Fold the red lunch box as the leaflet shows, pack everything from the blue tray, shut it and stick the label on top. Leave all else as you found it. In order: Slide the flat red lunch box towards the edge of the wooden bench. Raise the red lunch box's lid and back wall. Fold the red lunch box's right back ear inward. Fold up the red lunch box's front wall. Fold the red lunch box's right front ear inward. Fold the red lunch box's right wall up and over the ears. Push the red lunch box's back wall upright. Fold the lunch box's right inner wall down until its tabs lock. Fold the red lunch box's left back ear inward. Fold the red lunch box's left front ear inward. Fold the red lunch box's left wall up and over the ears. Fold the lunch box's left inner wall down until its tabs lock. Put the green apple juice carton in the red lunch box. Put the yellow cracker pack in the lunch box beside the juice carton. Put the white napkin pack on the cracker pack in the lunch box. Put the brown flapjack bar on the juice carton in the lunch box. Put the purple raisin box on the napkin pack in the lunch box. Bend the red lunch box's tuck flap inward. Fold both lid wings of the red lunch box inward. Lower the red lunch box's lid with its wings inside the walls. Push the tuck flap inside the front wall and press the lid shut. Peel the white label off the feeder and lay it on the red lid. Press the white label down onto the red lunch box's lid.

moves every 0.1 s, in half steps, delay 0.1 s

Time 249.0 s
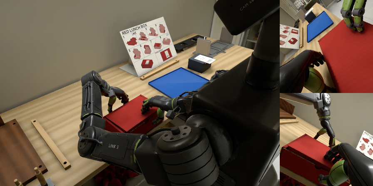C535 R507649415461591514435462566048t515516625i521577626m504580625r487578622l473579609e593626448 L470655440500600500429500430080t515501625i521406625m504406625r488405621l473408608e465618354

R501514499
R501512499m500495500
R501514499
R501510499m500495499
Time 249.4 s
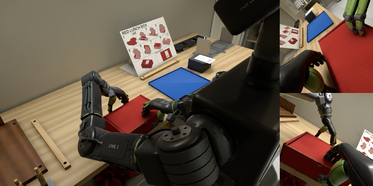C535 R507651414461591515435462566047t515517624i521577626m504579625r487578622l473579609e594627448 L470655440500600500429500430080t515501625i521406625m504406625r488405621l473408608e465618354

hold
hold
R492498506m500494500 L481474512t500494500i500506500m500505500r500505500l499505501
R484488515 L463446520t500490500l499505501
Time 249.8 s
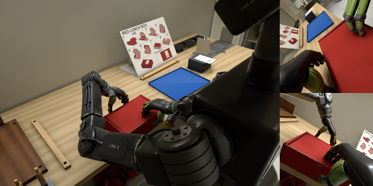C535 R507652415461591515436461566047t515517624i521577626m504579625r487578621l473579609e594628447 L470655440500600500429500430080t515501625i521406625m504406625r488405621l473408608e465618354

R478488521m499495501 L454422507i500505500m500505500r500505500
R481492521m500501501e493484510 L456416480t500497500i500505500m500505500r500505500l499499499
R482494517m500503501e493484510 L463414451500498500500t500498500m500505500r500505500
R485492514m500504500 L472426429500494497500t501493500i500505500m500502500
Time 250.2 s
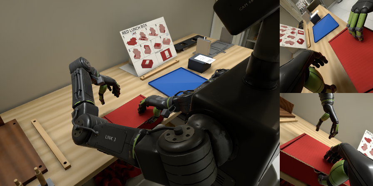C535 R503650420462591514435463566046t515515625i521577626m504575626r487578622l473579609e593624450 L460636438500600500429500430063t515492625i521414625m504414625r488413621l473416611e460608355

R492474509 L478452411498488493500t500499500i500501500m500502500e458510424
R503456505 L482478398498482490500t500492500i500505500m500503500
R515438516t501502500 L486492390497480489500t500503500i500499500m500501500
R524434530503498500500 L488498390495480488500i500499500
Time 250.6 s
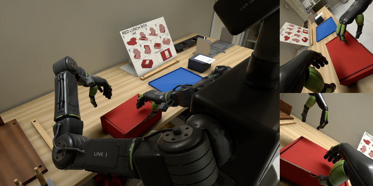C535 R502644421462591514435462566047t515516625i521577626m504577625r487578622l473579609e592622451 L456629420505600500436503423055t515486625i521418625m504416625r488415621l473417611e453611341

R530444551506496503500 L488498390495478488500
R529460569506494503500e575446530 L490498391496478486500
R528466579506494503500e583442524 L489498393496478486500
R528464579506494503500e584446514 L487498392495480488500
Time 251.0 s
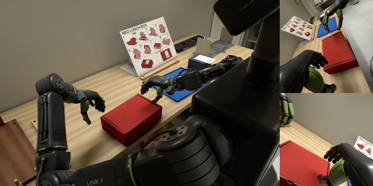C535 R508633434460590516433459563046t515517625i521577626m504577625r487578622l473579609e602613457 L454629397514599499450506414060t515490625i521416625m504416625r488415621l473417611e450616317

R527466578506494503500e581452506 L487498389495480488500
R527466578507496504500e575452500 L487500389498478487500
R528466576507496504500 L487500392498478487500
R525466574506496503500 L487498397497480489500
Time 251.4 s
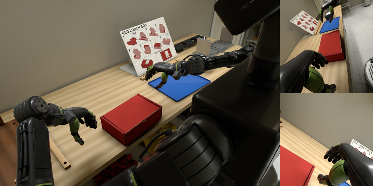C535 R513626452458589519432455558046t515517625i521577626m504577625r487578622l473579609e620602458 L451629373523597500465509407060t515491625i521416625m504416625r488415621l473417611e452615291

R517478544503496503500 L495498437
R506492514 L499498480497498497500
hold
hold
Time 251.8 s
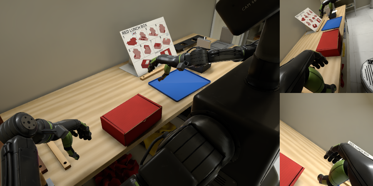C535 R516623460456588519431453555046t515517625i521577626m504577625r487578622l473579609e629596457 L450628362527596500472508404060t515491625i521416625m504416625r488415621l473417611e456609275

hold
L504498498
hold
hold
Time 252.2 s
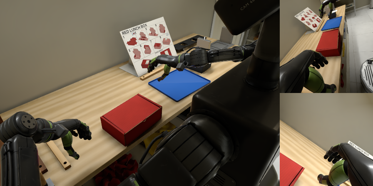C535 R515623460456588520431453555046t515517625i521577626m504577625r487578622l473579609e628596457 L450629362527596500472508404060t515491625i521416625m504416625r488415621l473417611e456609275

R501500499
hold
hold
hold
R535494524509506505500t500503500i500498500m500499500r500497500l500497500
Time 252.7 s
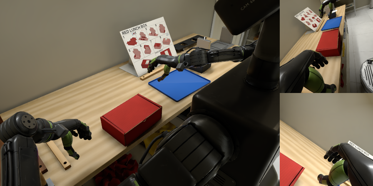C535 R515623460456588520431453556046t515517625i521577626m504577625r487578622l473579609e628596457 L450629362527596500472508404060t515491625i521416625m504416625r488415621l473417611e456610275

R568492550518510510500t500511498i500494499m500497499
R583490561521510513500t500505500i500497500m500498500l500498500
R581492559519510515500t500511498i500493499m500496499
R578492559519510515500t499495500i500501500m500499500
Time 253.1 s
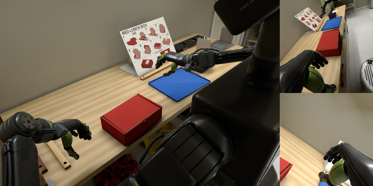C535 R527622469452582531437444554035t516524624i521573625m504575625r487576622l473577609e642593452 L450629362527596500472508404060t515491625i521416625m504416625r488415621l473417611e456609275

R575494560521512513500t499495500
R577494561521512513500t500493501m500501501
R571494556519510512500
R544496534512506508500
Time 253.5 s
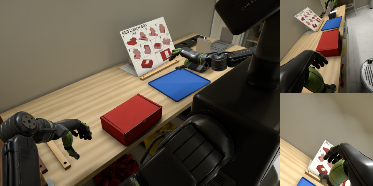C535 R543620483448571547448430549039t515520624i521574625m504574625r487575622l473577609e655583442 L450629362527596500472508404060t515491625i521416625m504416625r488415621l473417611e456610275

R515496511
hold
hold
hold
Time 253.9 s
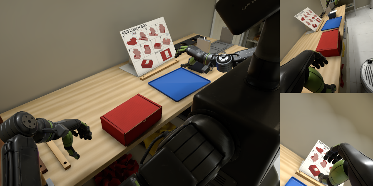C535 R549619487447567552452426547040t515519624i521574625m504575626r487575622l473577609e658580440 L450628362527596500472508404060t515491625i521416625m504416625r488415621l473417611e456610275

R501498499
B499498500
B497491500
B494482500
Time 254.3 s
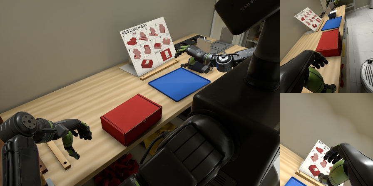C535 R549619487447567552452426547040t515519624i521574625m504575626r487575622l473577609e658580440 L450629362527596500472508404060t515491625i521416625m504416625r488415621l473417611e456610276

B491472500
B488463500
B485455500
B482449500
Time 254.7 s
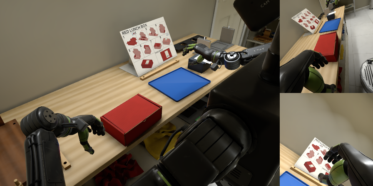C535 R565619494447567552452426547040t515519624i521574625m504575626r487575622l473577609e674580447 L466629369527596500472508404060t515491625i521416625m504416625r488415621l473417611e472609283

B481444501
B480440501
B479438500
B479438500
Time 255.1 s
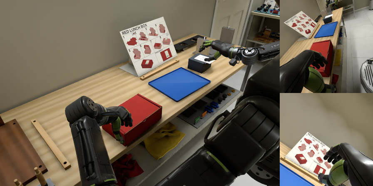C535 R590619505447567552452426547040t515519624i521574625m504575626r487575622l473577609e699580458 L491629380527596500472508404060t515491625i521416625m504416625r488415621l473417611e497610293

B480438500
B480440500
B481445500
B483451501
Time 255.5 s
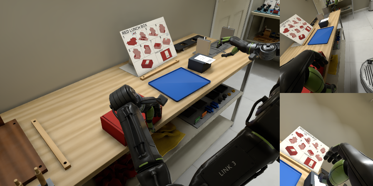C535 R615620517446567551452426547040t515519624i521574625m504575626r487575622l473577609e724580469 L517628391527596500472508404060t515491625i521416625m504416625r488415621l473417611e522610304

B486458500
B489465500
B492474500
B494483500
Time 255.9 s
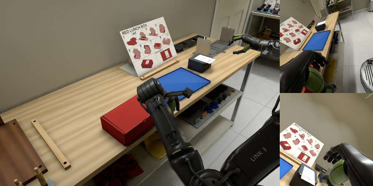C535 R630619523446567551452426547040t515519624i521574625m504575626r487575622l473577609e739580476 L532628398527596500472508404060t515491625i521416625m504416625r488415621l473417611e537609311

hold
hold
hold
hold
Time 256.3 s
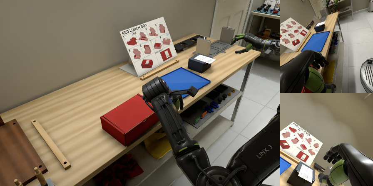C535 R632619523446567552452426546040t515519624i521574625m504575626r487575622l473577609e741580477 L533628398527596500472508404060t515491625i521416625m504416625r488415621l473417611e539609311

hold
hold
hold
hold
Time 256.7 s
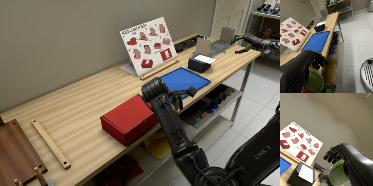C535 R632619524446567551452426547040t515519624i521574625m504575626r487575622l473577609e741580476 L533628398527596500472508404060t515491625i521416625m504416625r488415621l473417611e539610312

hold
E492496
E470484
E439468
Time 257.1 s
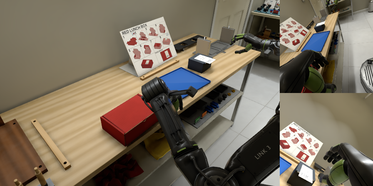C535 R632619524446567552452426547040t515519624i521574625m504575626r487575622l473577609e741580477 L533628398527596500472508404060t515491625i521416625m504416625r488415621l473417611e539610312

E414455
E408451
E424460
hold
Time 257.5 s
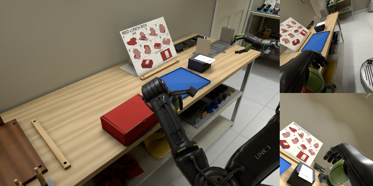C535 R632619524446567552452426547040t515519624i521574625m504575626r487575622l473577609e741580477 L533628398527596500472508404060t515491625i521416625m504416625r488415621l473417611e539610312

hold
hold
hold
hold
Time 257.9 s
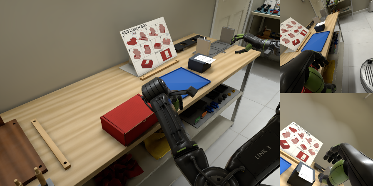C535 R632619524446567551452426547040t515519624i521574625m504575626r487575622l473577609e741580477 L533628398527596500472508404060t515491625i521416625m504416625r488415621l473417611e539610312

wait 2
R490526516
R478554536500502500500
R472566542
R471564540500502500500
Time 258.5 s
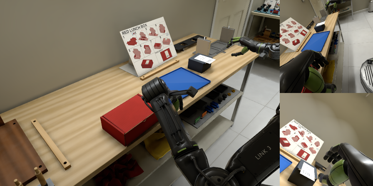C535 R628629530447567552452426547040t515519624i521574625m504575626r487575622l473577609e736588481 L533628398527596500472508404060t515491625i521416625m504416625r488415621l473417611e539610311

R469562537
R469558531
R481534518
R495510505
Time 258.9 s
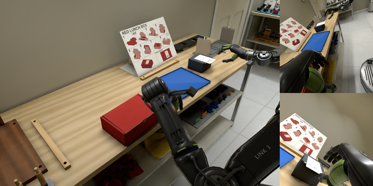C535 R621641536447567552452426547040t515519624i521574625m504575626r487575622l473577609e728598484 L533629398527596500472508404060t515491625i521416625m504416625r488415621l473417611e539610312

hold
hold
R491518510505502503500t500505500i500496500m500494500r500495500l500495500
R480540521510504509500
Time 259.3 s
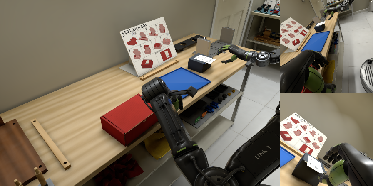C535 R621642537447566553453425546038t515520624i521573625m504573626r487574622l473576609e727600484 L533628398527596500472508404060t515491625i521416625m504416625r488415621l473417611e539609312

R472550526511504511500t500505500i500496500r500495500l500495500
R474544526510502511500i500499500r500497500e455550505
R477530525506502508500t501511498i500495499m500497499
R477514523t500503500i500499500m500498500
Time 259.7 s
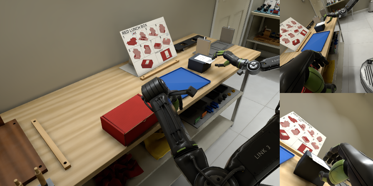C535 R615651542443558558459419542029t515525624i521570625m504569625r487569622l473571609e720610485 L533629398527596500472508404060t515491625i521416625m504416625r488415621l473417611e539609312

R477504523502500501500t500508498i500495499m500497499
R480500520t499495501i500501501m500501500
R489498511
hold
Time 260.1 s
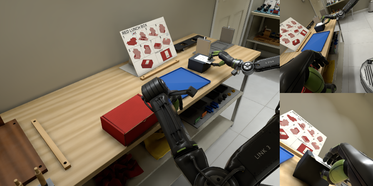C535 R610653547443557559460418541022t515530624i521567625m504567625r487569622l473571609e714614486 L533629398527596500472508404060t515491625i521416625m504416625r488415621l473417611e539609311

hold
R502498499
Rt500505500i500494500m500496500r500495500l500495500
R503498497
R505496495t500505500i500494500m500495500r500495500l500495500
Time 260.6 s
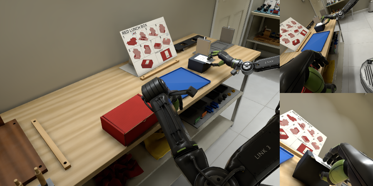C535 R610653547443557559460418541023t515528624i521565626m504566625r487566622l473569609e713614486 L533629398527596500472508404060t515491625i521416625m504416625r488415621l473417611e539609311

R508494494t500504500i500494500m500495500r500495500l500495500
R506494493t500504500i500494500m500495500r500495500l500495500
Rt500504500i500494500m500495500r500495500l500495500
R502498499t500504500i500499499m500495500r500495500l500495500
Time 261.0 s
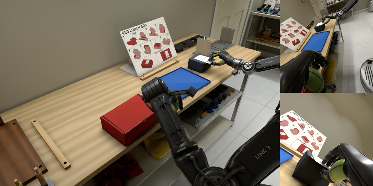C535 R611652546443557559460418541011t515534624i521559626m504560625r487560622l473562609e714613486 L533628398527596500472508404060t515491625i521416625m504416625r488415621l473417611e539609311

Rt500504500m500495500r500495500l500495500
Rt500504500m501500500r500495500l500495500
Rt500504500r500495500l500495500
Rt500505499i500501500m500500499l500496500
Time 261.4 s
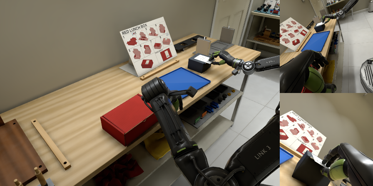C535 R612652546443557559460418541006t515537625i521558625m504558626r487555622l473555609e715613486 L533629398527596500472508404060t515491625i521416625m504416625r488415621l473417611e539609312

Rt500503499r501498499l500499500
R500498500t500505498i500499499m500498499l500501500
R501490498t501508497i500497499m500497499
R503478497
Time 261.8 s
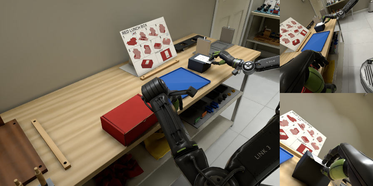C535 R611651546443557559460418541002t515540624i521557624m504557625r488555622l473555609e715613486 L533629398527596500472508404060t515491625i521416625m504416625r488415621l473417611e539609312

R503468497501500502500i500497500r500497499
R505460495505500505500t501505498m500498499
R505456495508500508500t501505499i500496499m500498499
R505454495510500509500m500498499
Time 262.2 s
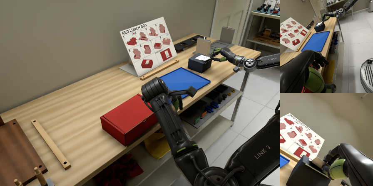C535 R612645546442555560462416539000t516544622i521556625m504556624r488552621l473555609e717611486 L533628398527596500472508404060t515491625i521416625m504416625r488415621l473417611e539609311

R508448492510500509500
R512442487510500511500t500505498i499495498m500497499e516480500
R515438483511500511500l500499500e520472501
R518434478510500509500e523472498
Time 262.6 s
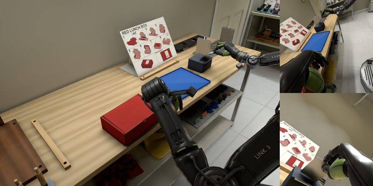C535 R614633544438546564468411533000t515544623i521556624m504555624r488552621l473555609e720608486 L533629398527596500472508404060t515491625i521416625m504416625r488415621l473417611e539609312

R531426469507500506500e539458492
R538424460
R526448472
R509482488
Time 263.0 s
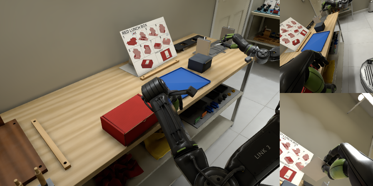C535 R620617537437541566472409529000t515543623i521556624m504555624r488552621l473554609e729597484 L533628398527596500472508404060t515491625i521416625m504416625r488415621l473417611e539609311

hold
hold
hold
hold
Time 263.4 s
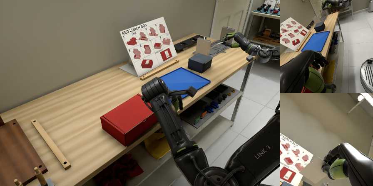C535 R620617537437541566472409529000t515543623i521556624m504555624r488552621l473554609e729597484 L533629398527596500472508404060t515491625i521416625m504416625r488415621l473417611e539609311

hold
R500496500
Ri500495498
hold
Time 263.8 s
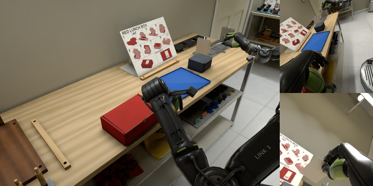C535 R620617537437541566472409529000t515543623i521556624m504555624r488552621l473554609e729597484 L533628398527596500472508404060t515491625i521416625m504416625r488415621l473417611e539609312

R502498499
hold
R486492482 L500496508499504502500t500512500i500488500m500488500r500488500l499488496
R455484453 L496492524500512506500t500522498i500481500m500478500r500481500l499483493
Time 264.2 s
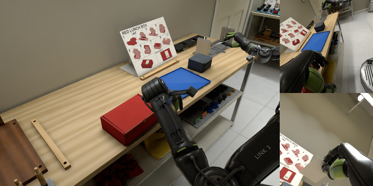C535 R619617536437541566472409529000t515543623i521555624m504555624r488552621l473554609e728598484 L533628399526596500471508405065t515493625i521413626m504413626r488412622l473414610e538610313

R431478432500498500500 L491490535501516511500
R425476426 L490490539501518513500i500492499l500491496
R427478426e437542518 L492488539499518512500i500496499r500495500l499494497
R427486425e427544518 L493486540501518513500l499493497
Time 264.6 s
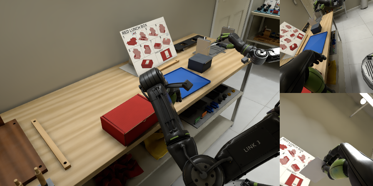C535 R605613523436541565472409529000t515543623i521555624m504555624r488552621l473554609e721604487 L531627406519598497460505409096t515512623i521396625m504394625r488396622l473402605e535612322

R427492425500498500500e420548512 L494488538501518513500l499495497
R425498424e414552504 L492488537501520513500
R427504425e409552498 L492488537501518511500
R427508426t500504499i500495498e407550492 L492488537501518511500
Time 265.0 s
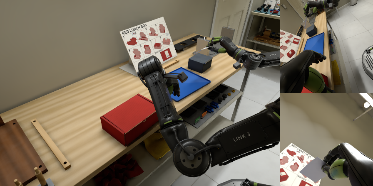C535 R587612505436541565471409529000t515543623i521555624m504555624r488552621l473554609e699617489 L528624415509599495445501416096t515512623i521395625m504394625r488393622l472396602e531612338

R427512426500498500500e405548483 L494490538501518513500l500501501
R427512425e405542477 L494488538501518513500
R427516425e406538471 L494488538501518513500l500499500
R428514427e408534465 L492488537501518513500
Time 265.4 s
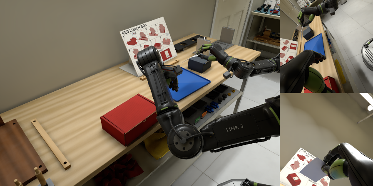C535 R572615490435541564471409529000t515543623i521555624m504555624r488552621l473554609e683625486 L526623423501600495436496423096t515512623i521395625m504394625r488393622l472396603e530610347

R445510444500498500500e429522471 L496490530500514508500
R474504472
L503496503501502502500
hold
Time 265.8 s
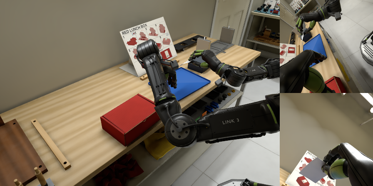C535 R562617481435541564471409529000t515543623i521555624m504555624r488552621l473554609e669630480 L524622428496600495430493429096t515512623i521395625m504394625r488393622l472396603e529608355

hold
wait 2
L502498501
R504498501
hold
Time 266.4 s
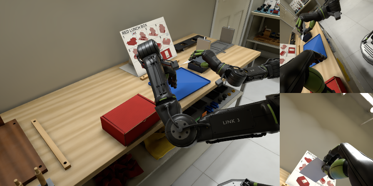C535 R562617481435541564471409529000t515543623i521555624m504555624r488552621l473554609e669630480 L524622428495600495430493429096t515512623i521395625m504394625r488393622l472396603e529608355

hold
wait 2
B500504500
B500512500
B501521500
